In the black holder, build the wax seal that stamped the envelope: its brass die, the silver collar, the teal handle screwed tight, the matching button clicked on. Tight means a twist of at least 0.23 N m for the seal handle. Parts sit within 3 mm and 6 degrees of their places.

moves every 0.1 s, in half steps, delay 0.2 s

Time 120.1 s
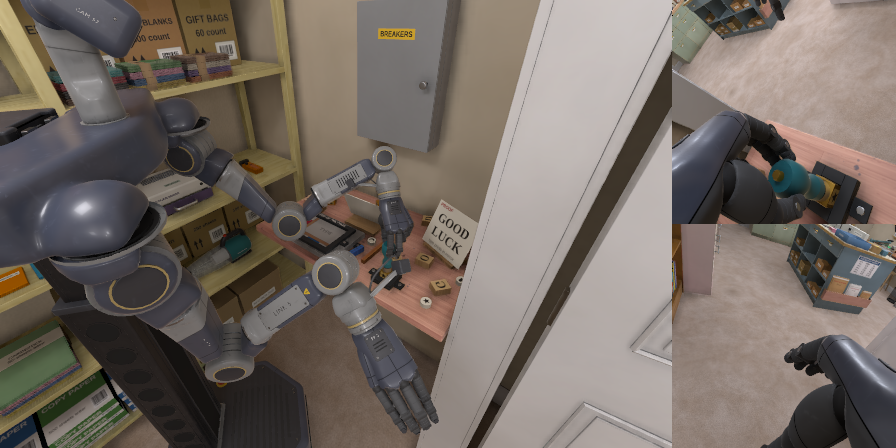C535 R525638320534594498533486407096t515488623i521606624m504606625r487607622l472604602e439644342 L529641416500600500477500597032t516478624i524432625m506431625r490457556l478458551e461622426

L498504500507472503500t500503500i500496500m500496500
L498502500507456503500t500507500i500491500m500492500r500501502l500501501
L500498498509432506500i500490500m500492500r500503503l500502505
L500498498512412510500t500504500i500494500m500495500r500501505l500501504
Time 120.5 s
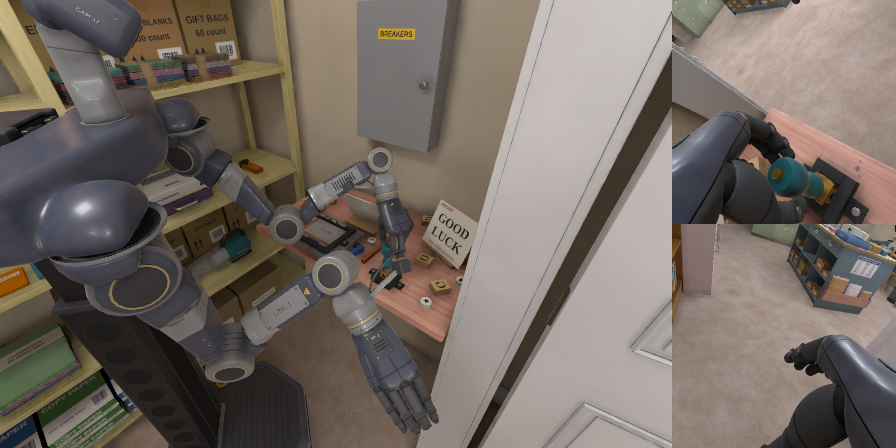C535 R525638320534594498533486407096t515488623i521606624m504606625r487607622l472604602e439644342 L529641417498600504456496590041t515482624i524426626m506426625r490457556l478459551e458625424

L502500498513404512500t500501500i500499500r500501503l501502504
L502500500511402514500r500500502l501501504
L502498502508400517500r500501505l501501504e497494464
L503498504504400518500
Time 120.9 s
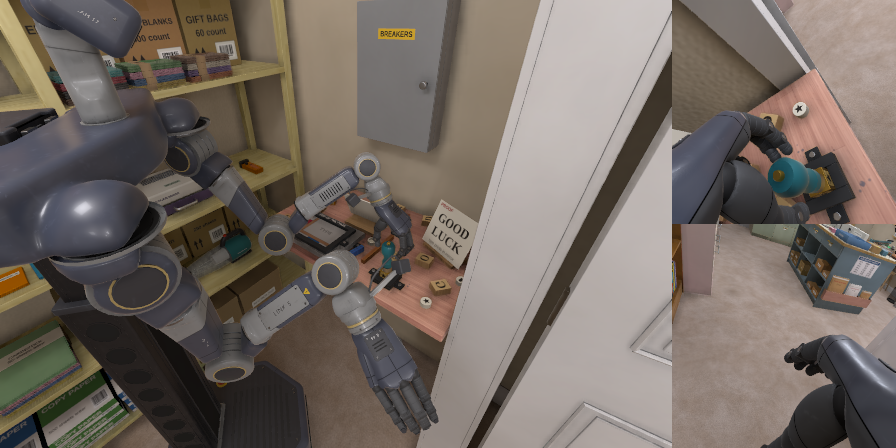C535 R525638320534594498533486407096t515488623i521606624m504606625r487607622l472604602e439644342 L529641417484599507410483541050t515486624i524420626m506421625r490459561l479461556e452629418

L503500504499400516500r500501503
L499500506497400517500r500500502
L497500507497400513500r500500501
L497500507496400511500
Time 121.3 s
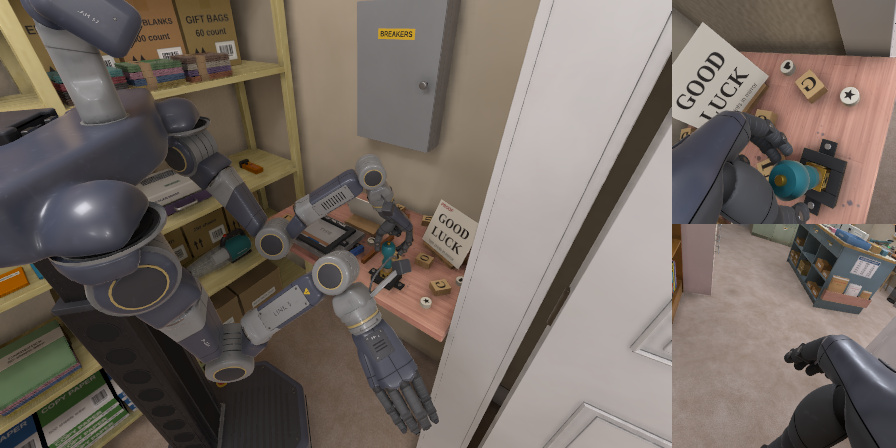C535 R525638320534594498533486407096t515488623i521606624m504606625r487607622l472604602e439644342 L529641417472595487413469461050t515486624i524421626m506421625r490460566l479461559e454625412

L495498505495400505500
L493498506498400500500
L491498504500402500500
L490498502500402500500
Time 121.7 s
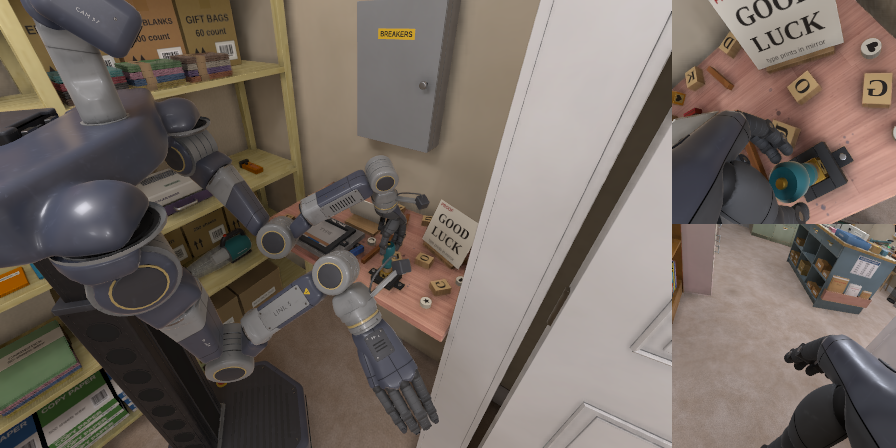C535 R525638320534594498533486407096t515488623i521606624m504606625r487607622l472604602e439644342 L529641417487594468464465413050t515486624i524421626m506421625r490460566l479461559e457621407

L492500500500400500500
L492500502500400500500e516454460
L492498500500400500500e514436440
L491498496500400500500e516420438
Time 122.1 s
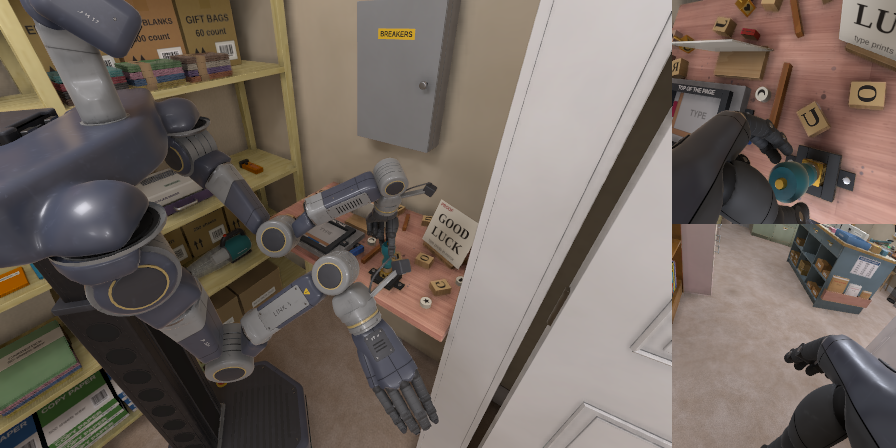C535 R525638320534594498533486407096t515488623i521606624m504606625r487607622l472604602e438644342 L529641418509594466525465410050t515486624i524421626m506421625r490460566l479461559e459614400

L493498495500400500500e518412449
L493498495500400500500e522414467
L495500495500400502500e521418483
L495500495500408502500e522434498
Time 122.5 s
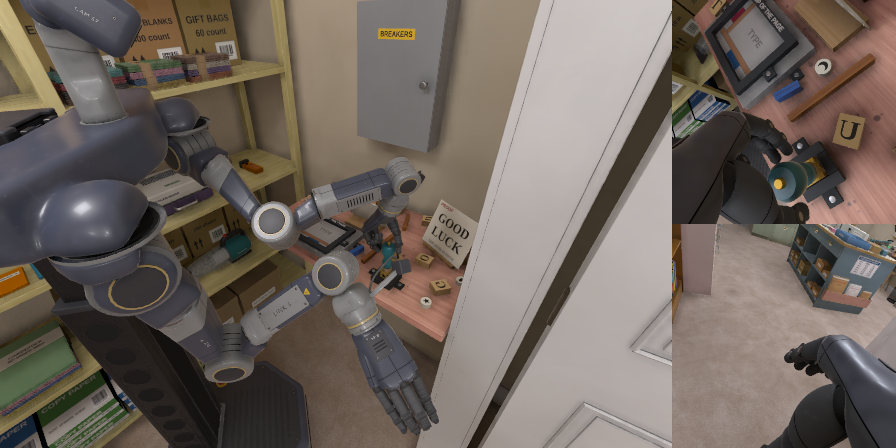C535 R525638320534594498533486407096t515488623i521606624m504606625r487607622l472604602e438644342 L529641417530594481580465451050t515486624i524421626m506421625r490460566l479461559e462597389

L495498497500442500500
L496500501
L496500503500496500500
hold
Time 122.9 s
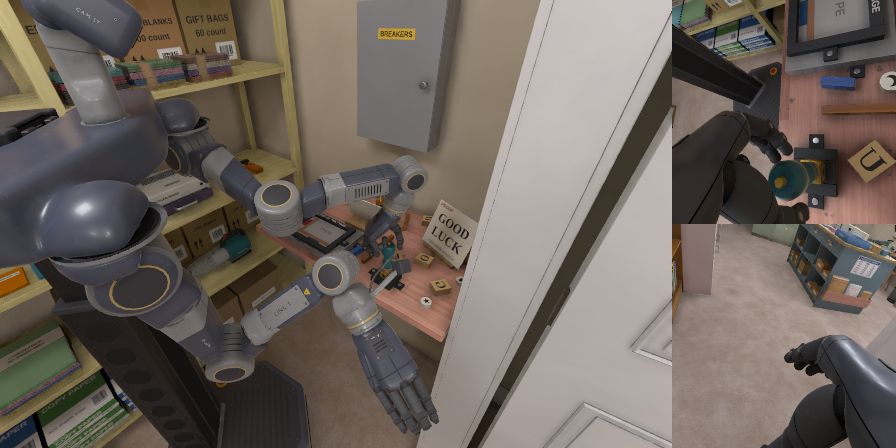C535 R525638320534594498533486407096t515488623i521606624m504606625r487607622l472604602e439644342 L528641417535594496593465490050t515486624i524421626m506421625r490460566l479461559e465588388

hold
L498500502t500496500i500505500m500504500
Lt500495500m500505500
L498500502t500495500i500506500
Lt500496500i500506500m500505500
